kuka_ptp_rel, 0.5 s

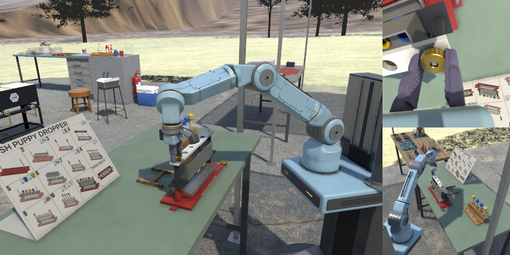R joints -10 49 6 55 -31 91 27, 699 138 186, -2 0 -100, 64 76 -1, 27. Torso joints 514. Camera 799 1012 596, -17 -93 -33, -98 19 -2

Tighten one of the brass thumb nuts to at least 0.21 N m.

PTP_REL {A1 -4.07, A2 0.11, A3 -12.46, A4 0.07, A5 10.44, A6 -0.52, A7 53.18}
GRIP(17.3)
